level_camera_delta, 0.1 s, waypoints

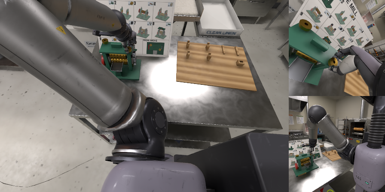R -73 411 488, -1 100 -1, 32 1 95, 20, tips 11 22 104, 20 55 105, 8 54 105, -8 34 52. Base. Head -86 60. Camera 572, 0 87 50, 100 0 0

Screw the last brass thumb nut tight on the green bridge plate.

R499500500500529500486t507539480i497480492m496479490r500500499 B501500500
